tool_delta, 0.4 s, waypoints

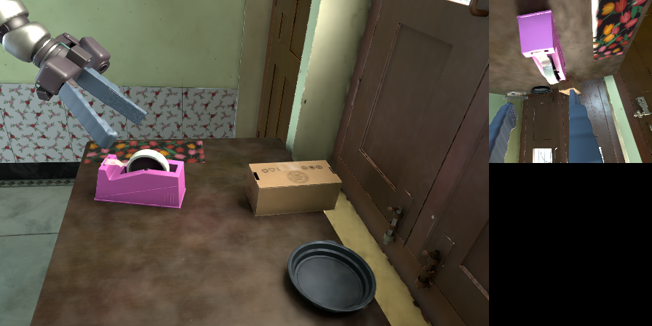R -195 344 691, 82 58 -3, 3 1 100, 116. Camera 516, 5 53 84, 100 -10 0

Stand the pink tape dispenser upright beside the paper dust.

done
